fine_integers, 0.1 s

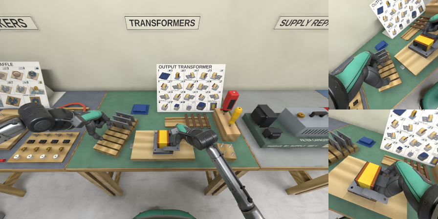R 428 -41 60, 1 43 -90, 100 -1 1, 20, tips 16 23 124, 15 70 126, 6 45 63, -10 43 56, -22 42 51. L 397 244 169, -4 -17 -98, -97 26 -1, 26, tips 15 -18 125, 15 -75 126, 6 -43 74, -10 -40 66, -22 -39 60. Base. Head 0 42. Camera 100 0 584, 72 0 -70, 0 -100 0
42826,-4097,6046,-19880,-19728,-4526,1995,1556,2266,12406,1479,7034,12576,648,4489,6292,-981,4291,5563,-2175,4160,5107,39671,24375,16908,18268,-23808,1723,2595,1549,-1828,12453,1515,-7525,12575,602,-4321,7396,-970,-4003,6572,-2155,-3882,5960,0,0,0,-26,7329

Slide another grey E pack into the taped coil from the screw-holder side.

42773,-3694,6117,-19877,-19728,-4517,512,1660,3619,12110,1681,5583,12211,649,4491,6283,-1020,4265,5569,-2108,4078,5188,39669,24382,16906,18267,-23807,1726,2581,1540,-1846,12452,1510,-7493,12574,576,-4305,7391,-974,-3998,6567,-2136,-3876,5962,1,10,1,-34,7327
